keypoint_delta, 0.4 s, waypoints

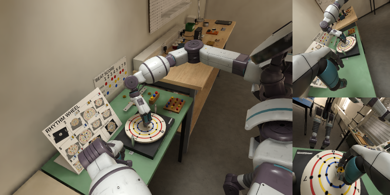R -39 822 870, 1 100 2, 46 1 -89, 17, tips 22 41 152, 34 79 155, 8 77 153. L -145 708 482, -1 100 1, -5 0 -100, 42, tips 22 -27 153, 34 -89 154, 9 -89 154. Base. Camera 923, -2 60 80, 100 4 0

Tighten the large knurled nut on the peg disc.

R504501502521500488474500509t502521493i498486496m500491496 L500500500501500500501500500t500500500i500500500m500499500 B500500500
